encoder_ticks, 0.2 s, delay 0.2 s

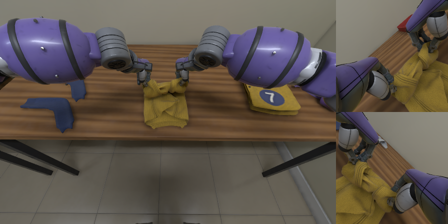R joints 113 36 -85 101 52 -64 52, 601 -55 97, 5 1 -100, 94 33 5, 0, tips 17 45 121, 21 61 127, 3 57 125, -13 50 122. L joints 124 40 -99 105 53 -61 65, 593 90 98, 4 0 -100, -98 21 -4, 0, tips 18 -47 121, 21 -60 127, 5 -52 124, -13 -50 122. Torso joints 343. Base. Head 0 52. Camera 186 0 436, 62 0 -78, 0 -100 0
3337,2458,1078,3194,2643,1321,2641,0,17,45,121,21,61,127,3,57,125,-13,50,122,3461,2506,917,3245,2656,1355,2785,0,18,-47,121,21,-60,127,5,-52,124,-13,-50,122,343,0,0,2048,2048,2636

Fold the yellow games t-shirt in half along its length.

3274,2528,1080,3323,2465,1364,2743,0,21,77,101,19,30,112,5,44,118,-13,50,122,3407,2557,914,3376,2438,1338,2932,0,22,-79,100,19,-30,112,5,-42,118,-13,-51,122,343,0,0,2048,2047,2636
